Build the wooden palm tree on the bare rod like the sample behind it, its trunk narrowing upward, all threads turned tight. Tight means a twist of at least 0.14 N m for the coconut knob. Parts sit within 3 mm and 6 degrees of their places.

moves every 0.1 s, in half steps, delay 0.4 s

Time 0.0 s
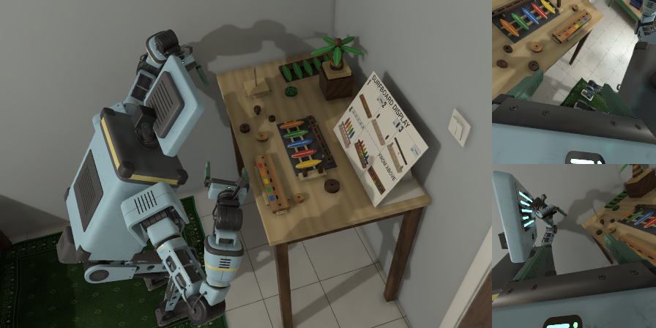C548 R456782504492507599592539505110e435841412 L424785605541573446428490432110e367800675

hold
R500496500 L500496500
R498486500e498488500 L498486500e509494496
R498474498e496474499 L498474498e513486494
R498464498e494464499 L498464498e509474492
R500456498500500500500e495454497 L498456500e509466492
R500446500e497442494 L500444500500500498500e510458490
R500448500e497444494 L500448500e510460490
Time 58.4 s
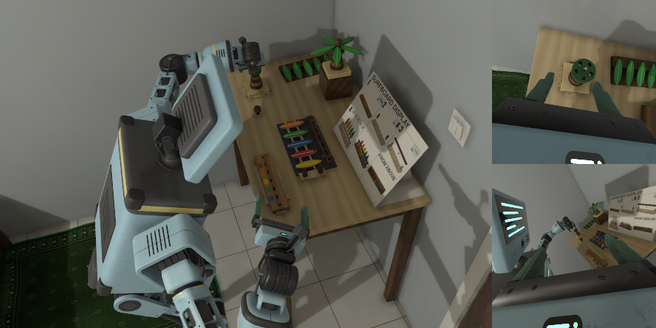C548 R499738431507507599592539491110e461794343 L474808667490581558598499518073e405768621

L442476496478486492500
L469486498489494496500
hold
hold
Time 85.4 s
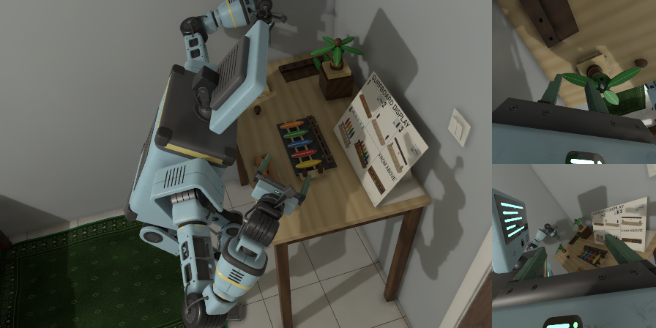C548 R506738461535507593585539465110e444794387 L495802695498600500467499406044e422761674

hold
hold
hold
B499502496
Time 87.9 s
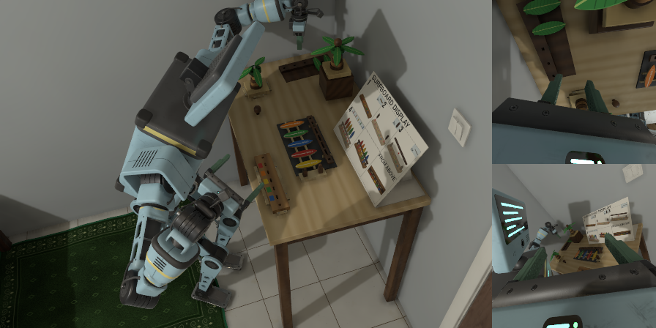C548 R477738460558507581573539444110e397794405 L530801690499600500486499401044e455762687

L538552528500404502500e541512501
L554542527500402502500
L561536523500402500500
L567536522502404500500
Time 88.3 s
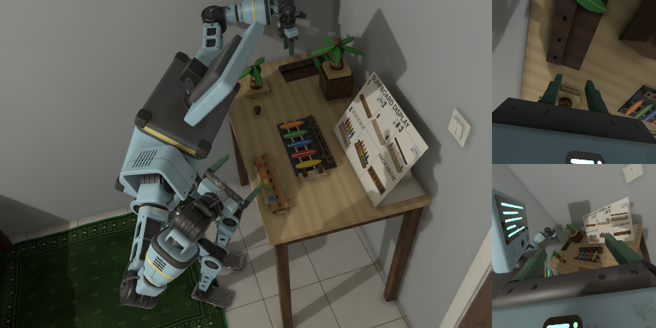C548 R477738460558507581573539444110e397794405 L519811696500600499546499411044e443759688

L573538523502406502500
L582540526500410500500
L582542524500440500500
L573542521502472500500
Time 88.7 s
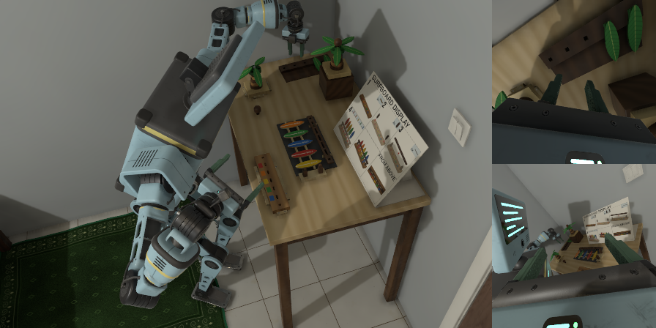C548 R477738460558507581573539444110e397794405 L529821702500600499593500463044e454762688

L552540515
L532536508
L515522505
hold
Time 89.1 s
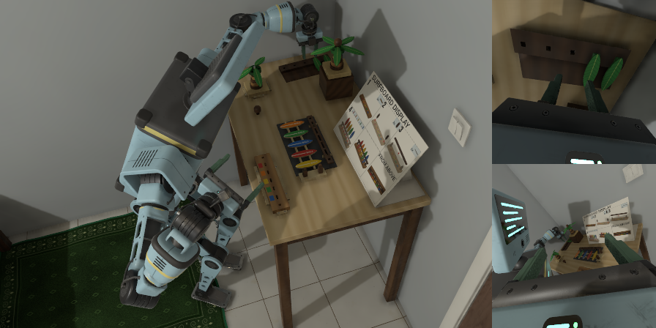C548 R477738460558507581573539444110e397794405 L547831708500600499597501524044e477773682

L500500500500500500500
L500500500
hold
hold
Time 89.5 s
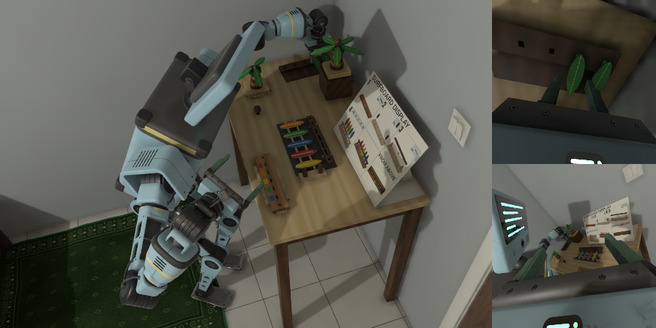C548 R477738460558507581573539444110e397794405 L553837710500600500597500526044e483776679

L502516500
L502530502
L500534502
L498526502
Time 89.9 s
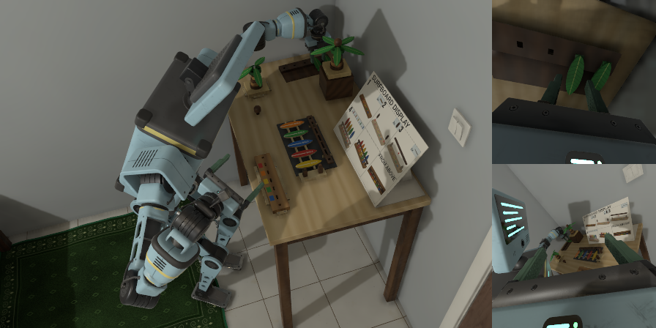C548 R477738460558507581573539444110e397794405 L553837710500600500597500526044e483776679

L500514500
hold
hold
hold
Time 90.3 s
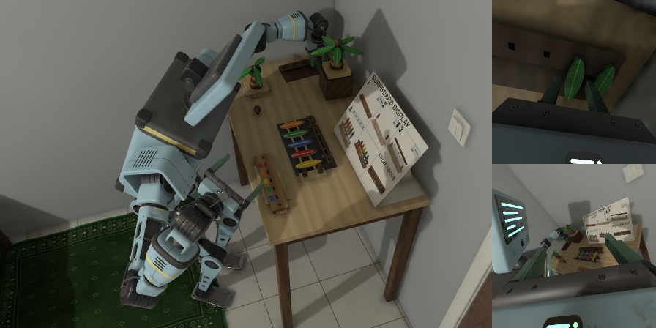C548 R477738460558507581573539444110e397794405 L554843710500600500597500526044e484778679

L500500500502500500460
L500500500502500500460
L500500500500500500462
hold
L500490500
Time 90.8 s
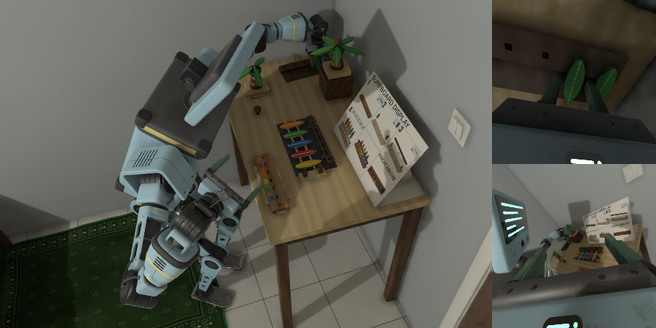C548 R477738460558507581573539444110e397794405 L554844710500600500597500526044e484778678

L500476500
L487462496500510500500
L466454490500526500500
L440452485500550500500
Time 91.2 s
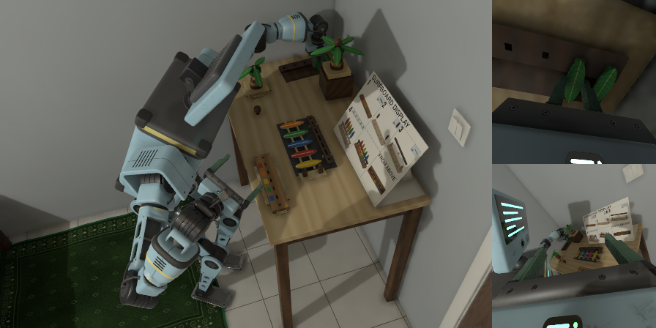C548 R477738460558507581573539444110e397794405 L554844710500600500597500526029e484778679

L419454478498576500500e405450538
L412456473498594500500e404452530
L413460471496600501500
L418462472498600502500
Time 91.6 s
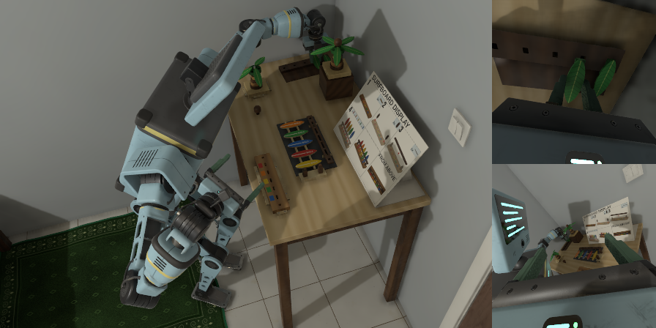C548 R477738460558507581573539444110e397794405 L547834708500600501600500506029e474771683

L420462472498600500500
L423458469498600500500e421472502
L429452468498600502500e429482499
L449440467498600502500e453490498
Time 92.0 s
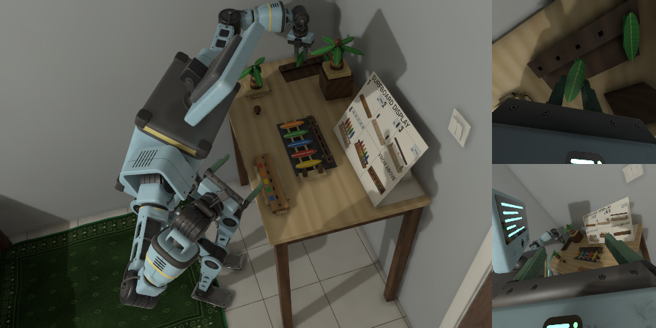C548 R477738460558507581573539444110e397794405 L531826703500600500585500448029e459764687

L482422467498598502500e484494499
L515418471500584500500e518500501
L541430480500560502500e549508501
L543452492500534502500
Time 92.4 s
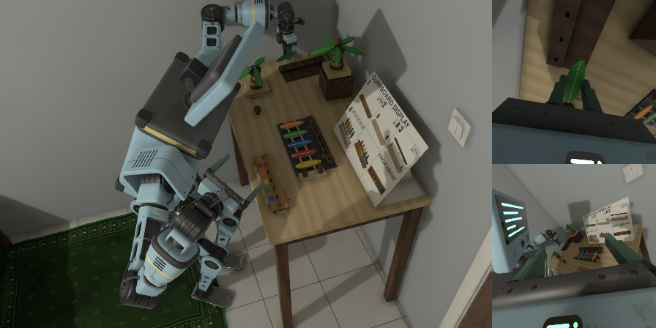C548 R477738460558507581573539444110e397794405 L516816696498600500528500404029e442757687

L524480498500514500500
hold
hold
hold
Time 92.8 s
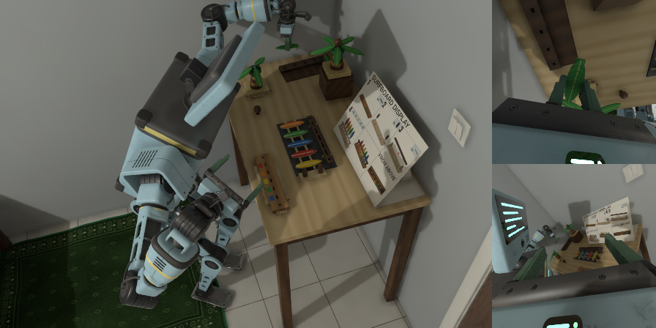C548 R477738460558507581573539444110e397794405 L520800691497600501475500403029e444757687

L502500500 B499498502
B495494506
B488488512
B482481518
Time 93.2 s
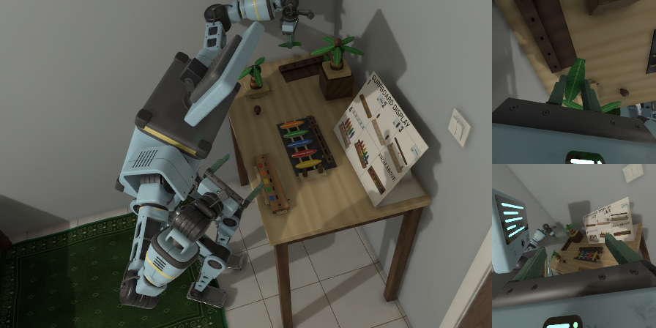C548 R477738460558507581573539444110e397794405 L521799691497600501471500404029e447757687

B477475524
B473470528
B470467531
B468465533
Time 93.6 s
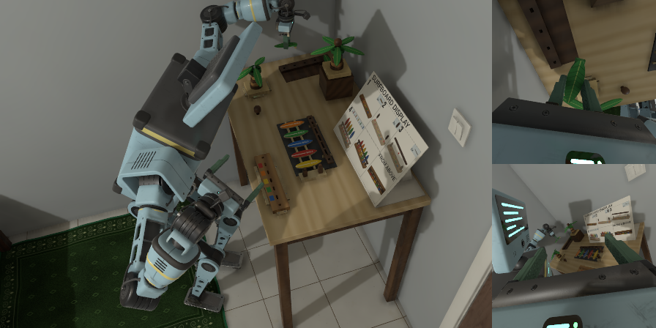C548 R476738460556507582574539446110e397794403 L515800691497600501474500403029e442757686

B468464534
B468464534
B470466532
B473469529
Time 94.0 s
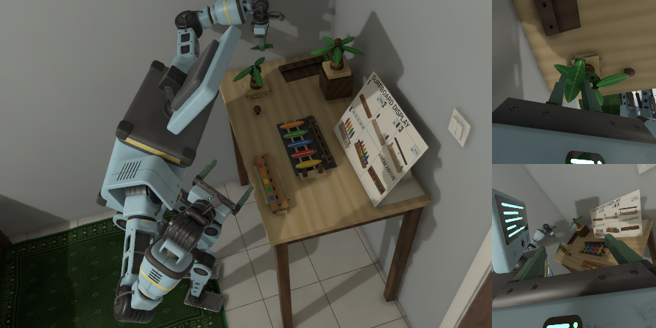C548 R468738456549507587579539452110e395794394 L487799690497600500482500402029e417757680

B476474525
B481479521
B487485515
B493492508
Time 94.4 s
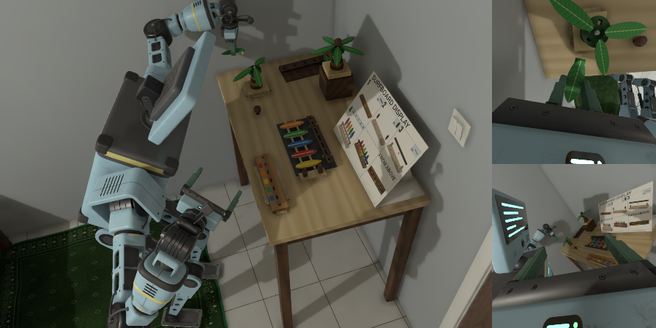C548 R459738451540507591583539460110e393794382 L455799686498600500492500400029e386757669

hold
hold
hold
hold
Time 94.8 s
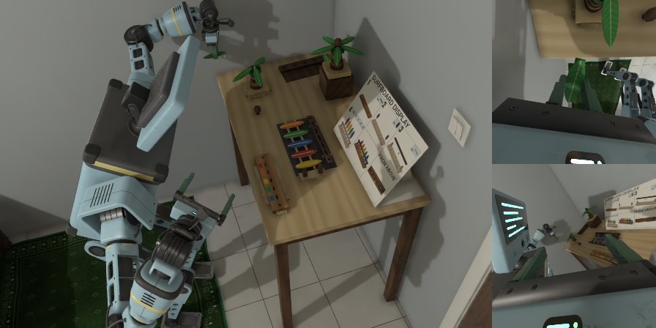C548 R455738448535507593585539465110e393794375 L438799683498600500498500400029e368757661

hold
L531508500500518500500
L566518504500538500500
L595524507502562502500
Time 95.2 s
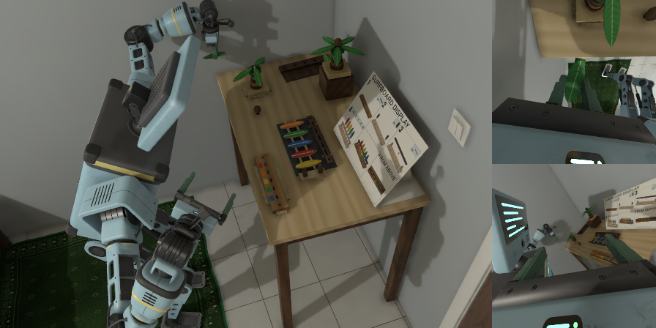C548 R455738449535507593585539465110e393794375 L438799683497600500498500400029e367757660

L604526511502578502500
L598530513502574502500
L579536512502558500500
L552540509502534500500
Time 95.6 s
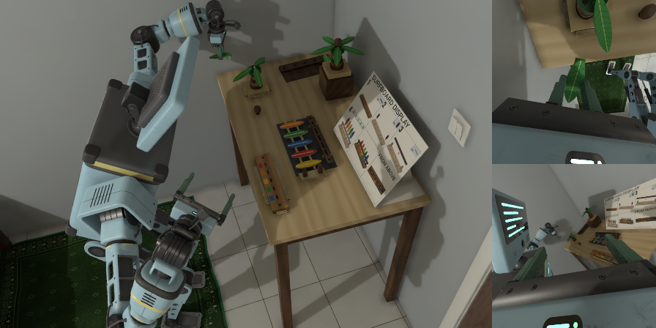C548 R455738449535507593585539465110e393794375 L447801684497600500479500402029e373760662

L529538505502514500500
L513524504
hold
L500500500500500498500
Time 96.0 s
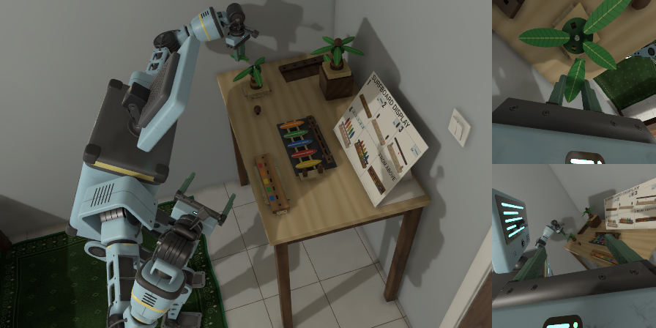C548 R455738449535507593585539465110e393794375 L466809687497600502436499423029e394769664

hold
hold
L502506500498502500500
L504512499496502503500
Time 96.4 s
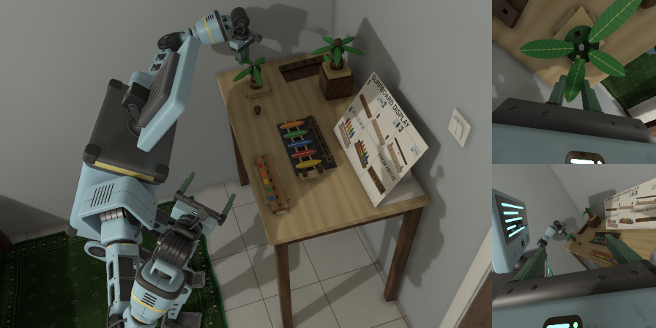C548 R455738449535507593585539465110e393794375 L468813687497600503434500425029e398771663

L504512499
L502508502500500500500
L500506500
L498506500
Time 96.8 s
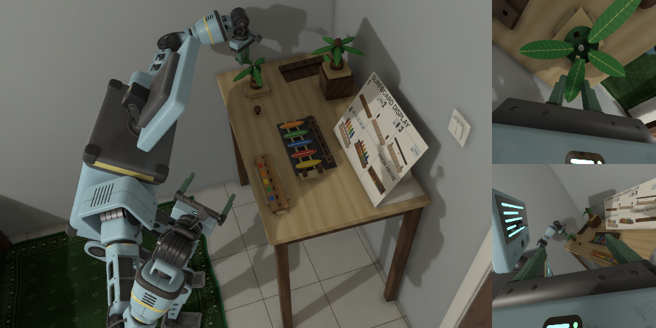C548 R455738449535507593585539465110e393794375 L468814687497600502433499426029e397771663

L500510500
L500512500
L500510500
L500506500
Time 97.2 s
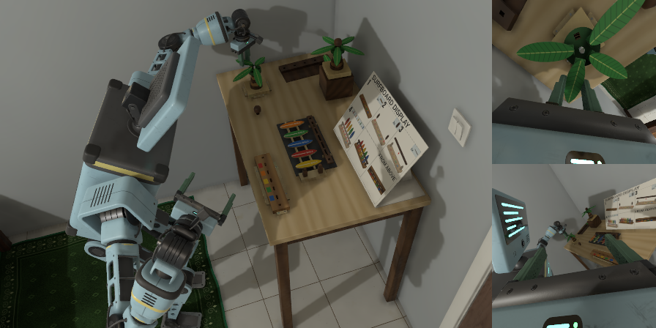C548 R455738449535507593585539465110e393794375 L469815687497600501433499426029e398772663

L500504500
hold
hold
hold
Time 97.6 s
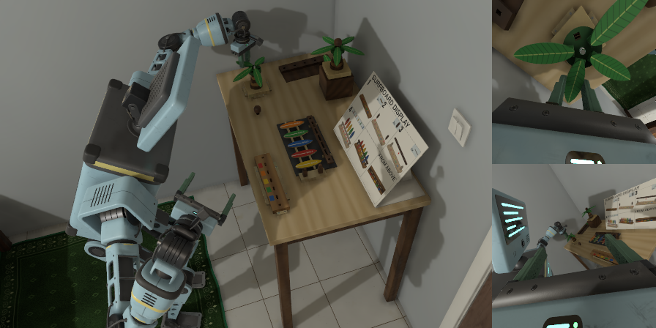C548 R455738449535507593585539465110e393794375 L469818687497600501433499426029e398772663

L500500500500500500515
hold
hold
hold
L500490500
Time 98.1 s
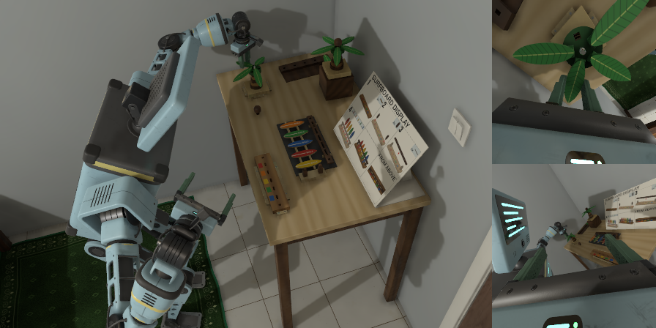C548 R455738449535507593585539465110e393794375 L469818687497600501433499426029e398772663

L500474500
L497462505
L493458516
L487458527
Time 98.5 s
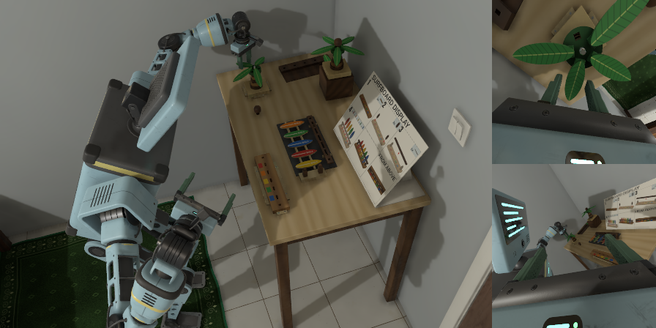C548 R455738449535507593585539465110e393794375 L469818687497600501433499426044e398772663

L480460536
L484470533
L491486518
hold
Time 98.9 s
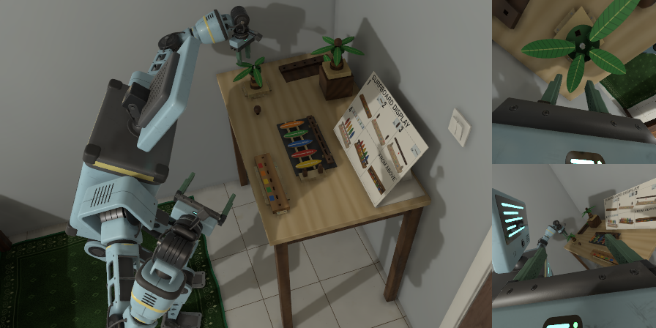C548 R455738449535507593585539465110e393794375 L468811689497600501433499426044e399772663

hold
hold
L500500500 B501502499
B502505496
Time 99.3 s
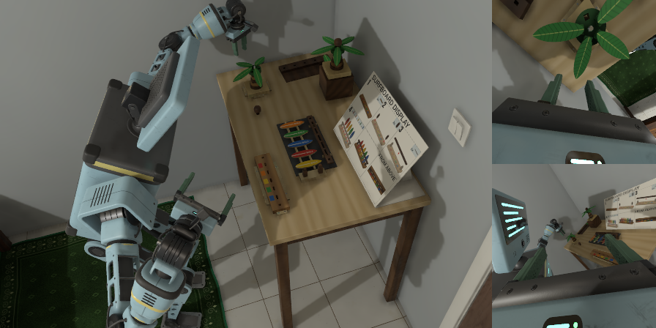C548 R455738449535507593585539465110e393794375 L465805695497600501433499426044e400771663

B504509492
B506514489
B508519485
B510524481
B512528478
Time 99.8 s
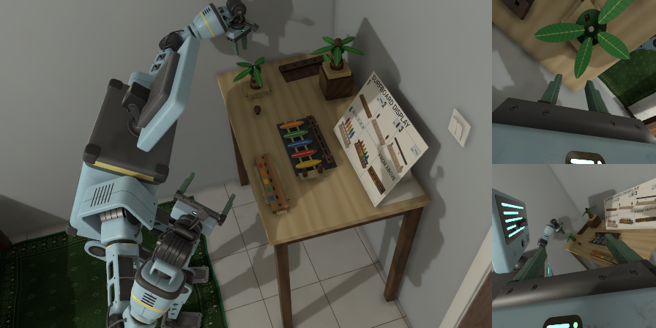C548 R455738449535507593585539465110e393794375 L466804695497600501432499426044e400771664

B514531475
B515533473
B515535472
B516536471
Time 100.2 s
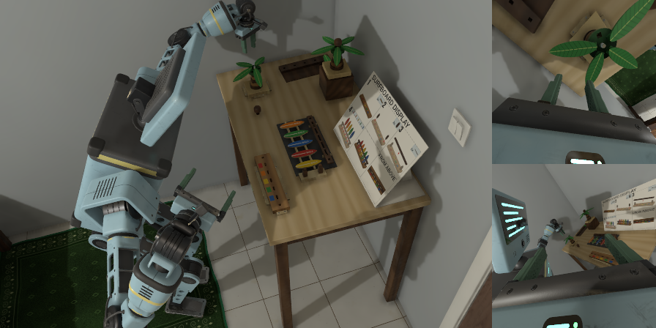C548 R456738453539507592583539461110e390794382 L477804698497600502429499429044e410771669

B517537470
B517537469
B516536470
B515535471
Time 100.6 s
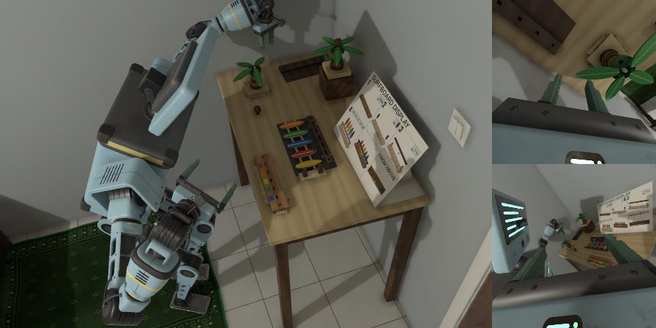C548 R457738460546507588580539455110e386794394 L498805703497600502424499435044e429771679

B515533473
B514531475
B512527478
B510523481
